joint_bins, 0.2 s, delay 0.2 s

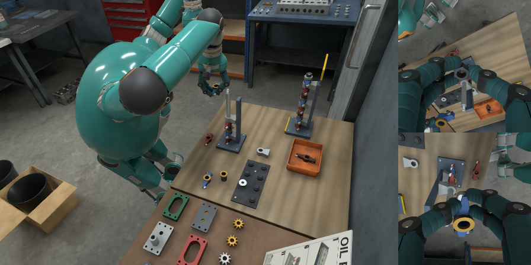R joints 149 78 -91 120 -50 85 79, 366 -135 309, -2 13 -99, -99 13 4, 5, tips 0 -12 145, 12 9 146, -12 11 147. L joints 156 60 -79 114 -41 94 131, 295 57 371, -2 0 -100, 76 65 -1, 7, tips 0 12 145, 12 -12 145, -12 -13 147. Torso joints 405. Base. Camera 431 -844 780, -14 72 -68, 99 9 -10

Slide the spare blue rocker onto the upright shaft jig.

127 121 127 121 127 127 132 0 128 128 128 128 128 128 128 128 128 128 128 128 128 128 128 128 0 128 128 128 128 128 128 128 128 128 128 128 128 128
